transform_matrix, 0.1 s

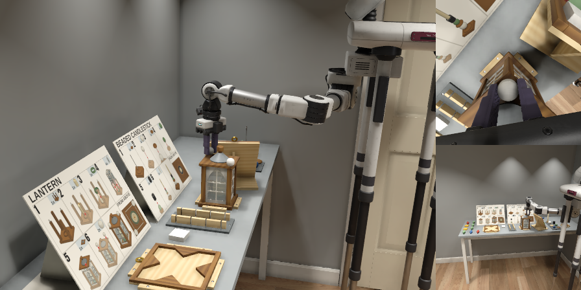R 706 368 182, 1 1 -100, -52 -85 -1, 26. Base. Camera 332 1921 672, 21 -94 -28, -97 -23 3
matrix: 0.853 -0.523 0.006 0.706 -0.523 -0.853 0.007 0.368 0.001 -0.009 -1.000 0.182; gripper: 0.026
base: 0.000 0.000 0.000

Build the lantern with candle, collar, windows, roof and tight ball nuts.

matrix: 0.485 -0.875 0.009 0.707 -0.875 -0.485 0.003 0.367 0.001 -0.009 -1.000 0.183; gripper: 0.022
